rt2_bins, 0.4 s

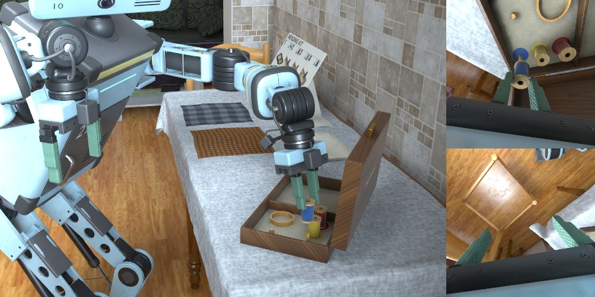R 304 -376 280, 0 0 -100, 0 100 0, 110. L 662 -77 117, 23 -14 -96, 55 83 1, 30. Base. Camera 846 -1114 658, -32 87 -37, 94 34 -1

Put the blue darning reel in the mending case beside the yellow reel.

0 128 128 128 128 128 128 0 128 121 114 127 128 125 209 128 128 128
